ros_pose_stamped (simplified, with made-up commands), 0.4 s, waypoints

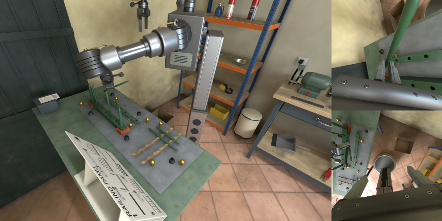R 361 -138 507, 0 0 -100, 0 -100 0, 110. L 505 142 167, 22 -59 -78, -37 69 -63, 11. Base. Camera -37 1026 710, 14 -79 -60, -98 -21 6
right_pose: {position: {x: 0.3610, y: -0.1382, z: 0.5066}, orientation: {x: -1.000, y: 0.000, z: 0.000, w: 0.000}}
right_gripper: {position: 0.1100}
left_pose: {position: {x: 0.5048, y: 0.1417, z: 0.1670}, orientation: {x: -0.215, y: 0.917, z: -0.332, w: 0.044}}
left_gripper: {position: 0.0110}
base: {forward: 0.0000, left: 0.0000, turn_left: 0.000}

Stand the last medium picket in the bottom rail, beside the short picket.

right_pose: {position: {x: 0.3609, y: -0.1386, z: 0.5063}, orientation: {x: -1.000, y: 0.000, z: 0.000, w: 0.000}}
left_pose: {position: {x: 0.5236, y: 0.1891, z: 0.1945}, orientation: {x: -0.414, y: 0.824, z: -0.369, w: -0.117}}
left_gripper: {position: 0.0000}
base: {forward: 0.0001, left: 0.0000, turn_left: 0.000}
